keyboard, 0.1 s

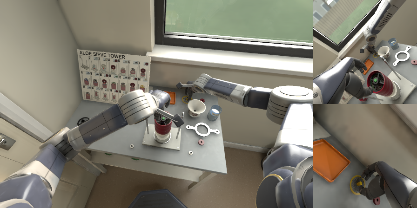R 197 639 571, 0 100 0, 0 0 100, 24, tips 15 27 124, 24 66 125, 7 66 125, -10 40 66, -22 39 59. L 19 454 321, 3 99 14, -43 14 -89, 53, tips 15 -13 125, 24 -81 125, 6 -81 126, -10 -40 66, -21 -39 59. Base. Head -5 52. Camera 684, 0 79 62, 100 0 0

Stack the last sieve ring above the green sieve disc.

L> a13 r12 w10 k1 e1 z38 thumb 0 3 0 index 0 -3 0 middle 0 -2 0
